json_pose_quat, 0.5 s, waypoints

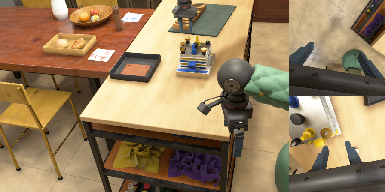R 733 -332 169, 0 0 -100, 90 -44 0, 42. L 692 560 261, 0 0 -100, 0 -100 0, 110. Base. Camera 858 1207 927, 8 -80 -60, -99 0 -13
{"right": {"position": [0.733, -0.332, 0.169], "rotation": [0.000, -0.847, -0.531, 0.002], "gripper": 0.042}, "left": {"position": [0.692, 0.560, 0.261], "rotation": [0.001, 1.000, 0.000, 0.000], "gripper": 0.110}, "base": [0.000, 0.000, 0.000]}

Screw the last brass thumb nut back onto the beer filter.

{"right": {"position": [0.743, -0.457, 0.091], "rotation": [0.001, -0.642, -0.767, 0.000]}, "left": {"position": [0.692, 0.559, 0.261], "rotation": [0.000, 1.000, 0.000, -0.001]}, "base": [0.000, 0.000, 0.001]}
